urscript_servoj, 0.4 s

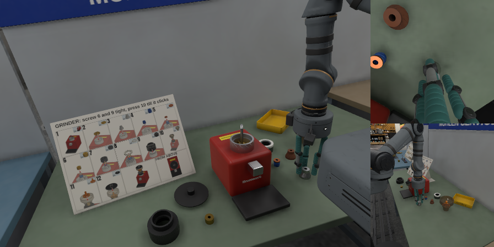R joints 60 -87 51 133 2 -5 30, 372 -13 34, 0 0 -100, -1 -100 0, 35. Torso joints 835. Base. Camera -139 465 542, 88 -18 -44, -25 -96 -12
servoj([1.0385, -1.5235, 0.8945, 2.3252, 0.0267, -0.0902, 0.5166])
rq_move(186)
set_torso([0.835])
set_base([0.000, 0.000, 0.0000])

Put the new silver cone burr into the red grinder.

servoj([1.0384, -1.5240, 0.8947, 2.3253, 0.0277, -0.0899, 0.5160])
rq_move(233)
set_base([0.000, 0.000, -0.0001])
